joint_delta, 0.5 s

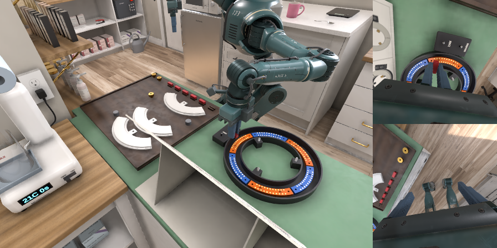R joints 119 18 -92 90 -62 97 -107, 415 -28 234, 0 0 -100, 0 -100 0, 110. L joints 94 111 -85 92 90 -99 -67, 234 637 84, 0 -1 -100, -75 -66 0, 12. Torso joints 303. Base. Camera 380 1133 559, 1 -76 -65, -100 4 -5

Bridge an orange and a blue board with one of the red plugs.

R500500500499500501500500 L468394506129462542240488 B500500500
